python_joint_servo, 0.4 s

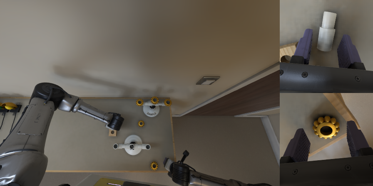R joints 0 52 -83 130 6 -78 -71, 77 -202 33, 0 0 -100, -41 -91 0, 66. L joints 60 32 -126 114 38 -86 -1, 290 218 38, 12 42 -90, 96 -27 0, 46. Torso joints 639. Base. Head 7 69. Camera 215 7 822, 36 5 -93, 13 -99 0
right.servo_j([0.004, 0.913, -1.450, 2.273, 0.103, -1.367, -1.240])
right.gripper.move(0.066)
left.servo_j([1.048, 0.565, -2.195, 1.982, 0.669, -1.504, -0.024])
left.gripper.move(0.046)
torso.move(0.639)
base.move(0.000, 0.000, 0.000)
head.move(0.127, 1.201)

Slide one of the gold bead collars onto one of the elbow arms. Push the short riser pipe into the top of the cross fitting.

right.servo_j([-0.001, 0.894, -1.455, 2.211, 0.095, -1.324, -1.242])
left.servo_j([1.026, 0.565, -2.202, 1.935, 0.648, -1.466, -0.038])
